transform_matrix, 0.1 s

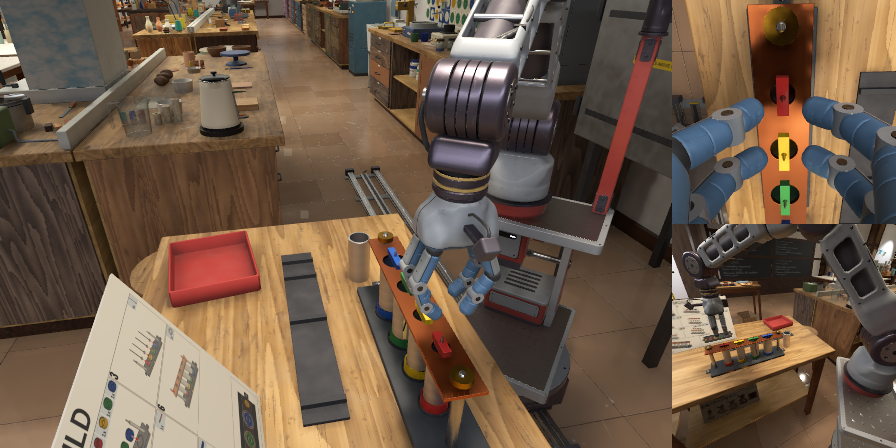R 894 70 212, -1 0 -100, 71 -71 0, 24, tips 18 -20 147, 18 20 146, -18 20 146, -18 -20 146. Base. Camera 1343 219 572, -71 -51 -48, -57 82 -2
matrix: 0.706 0.708 -0.007 0.894 0.708 -0.706 -0.003 0.070 -0.007 -0.003 -1.000 0.212; gripper: 0.024; thumb: 0.018 -0.020 0.147; index: 0.018 0.020 0.146; middle: -0.018 0.020 0.146; ring: -0.018 -0.020 0.146
base: 0.000 0.000 0.000

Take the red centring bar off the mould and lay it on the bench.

matrix: 0.707 0.707 -0.007 0.894 0.707 -0.707 -0.002 0.070 -0.006 -0.003 -1.000 0.206; index: 0.018 0.019 0.147; middle: -0.018 0.019 0.147; ring: -0.018 -0.019 0.147
